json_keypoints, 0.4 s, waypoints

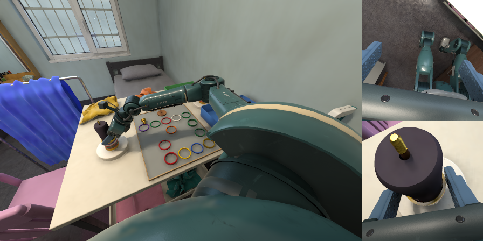R 564 -128 86, 45 54 -71, 77 -64 0, 60. L 351 225 343, 0 0 -100, 0 -100 0, 110. Base. Head -50 41. Camera 84 -64 490, 49 -58 -65, -76 -65 0
{"right": {"points": [509.9, -192.2, 171.5, 533.9, -102.0, 86.3, 594.9, -153.1, 86.6]}, "left": {"points": [350.6, 224.9, 463.4, 350.6, 159.8, 343.4, 350.6, 289.8, 343.4]}, "base": [0.0, 0.0, 0.000], "head": [-0.868, 0.711]}

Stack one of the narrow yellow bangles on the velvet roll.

{"right": {"points": [509.6, -192.2, 169.4, 528.5, -97.5, 84.2, 600.3, -157.6, 84.6]}, "left": {"points": [350.6, 224.9, 463.4, 350.7, 159.9, 343.4, 350.6, 289.9, 343.4]}, "base": [0.0, 0.2, 0.000], "head": [-0.866, 0.711]}
